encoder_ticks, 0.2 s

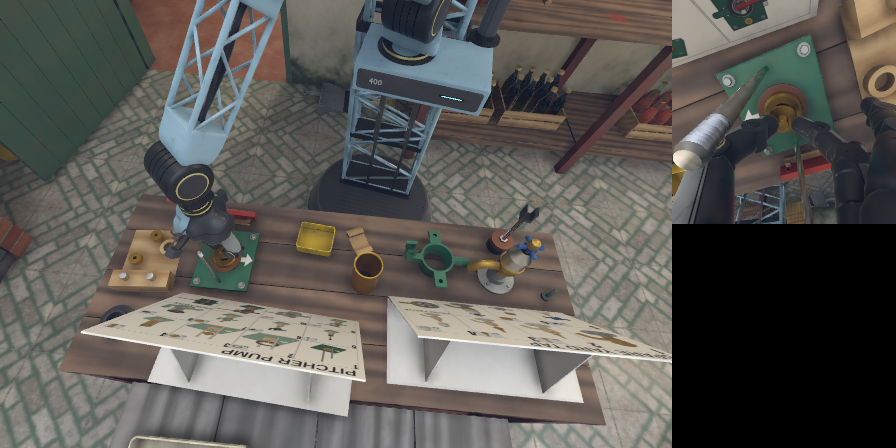R joints 18 45 -10 98 10 38 71, 690 -298 71, 0 -2 -100, -23 -97 2, 14, tips 0 -18 175, 30 94 176, 0 19 179, -30 95 176. Torso joints 530. Base. Camera 964 27 780, -50 -10 -86, -27 96 5
2251,2558,1937,3164,2158,2475,2852,14,0,-18,175,30,94,176,0,19,179,-30,95,176,530,0,0,2048

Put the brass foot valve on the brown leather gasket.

2252,2566,1938,3164,2160,2465,2851,0,0,-6,170,30,94,176,0,-4,168,-30,95,177,530,0,0,2048
